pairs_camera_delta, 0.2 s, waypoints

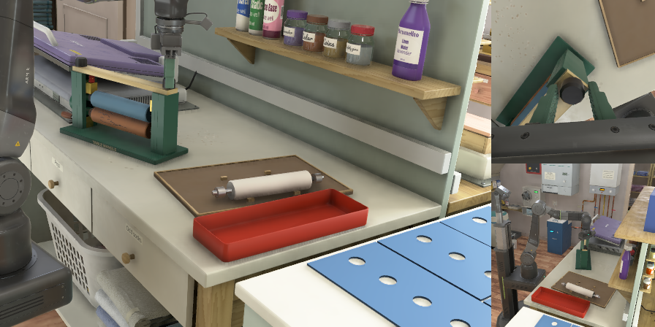R -188 -202 1545, -7 93 35, 18 36 -91, 39. Camera 570, 7 -93 -35

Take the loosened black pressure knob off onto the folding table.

position x=+0 y=+0 z=+0 rotation rx=-2.2 ry=+26.3 rz=+10.2
